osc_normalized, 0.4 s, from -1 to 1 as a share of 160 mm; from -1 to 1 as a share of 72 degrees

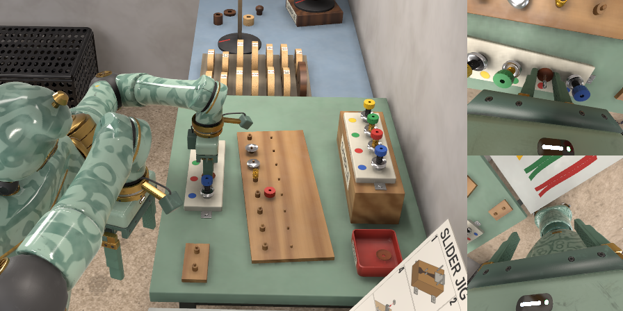R 348 32 231, 0 0 -100, 0 -100 0, 110. L 309 474 35, -1 0 -100, 30 -95 -1, 30. Base. Camera 746 -656 1014, -25 75 -61, 95 32 1

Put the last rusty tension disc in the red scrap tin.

[0.000, 0.000, 0.000, 0.000, 0.000, 0.000, -1.00, 0.001, 0.003, 0.203, 0.000, 0.000, 0.000, 0.74, 0.000, 0.000, 0.000]
